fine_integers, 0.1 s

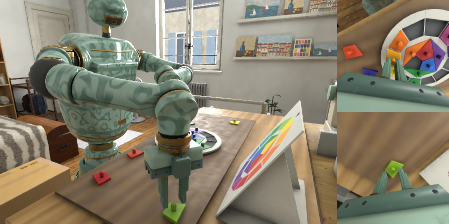R 620 -390 849, 0 -1 -100, 64 76 -1, 32. L 446 -89 861, -1 -1 -100, 63 77 -1, 11. Base. Camera 782 -724 1143, -44 86 -26, 89 46 -1
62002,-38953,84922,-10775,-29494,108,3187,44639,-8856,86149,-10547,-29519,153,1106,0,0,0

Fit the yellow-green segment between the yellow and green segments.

62019,-38750,83746,-10769,-29498,104,3187,44694,-8871,85092,-10546,-29548,168,0,-1,0,2
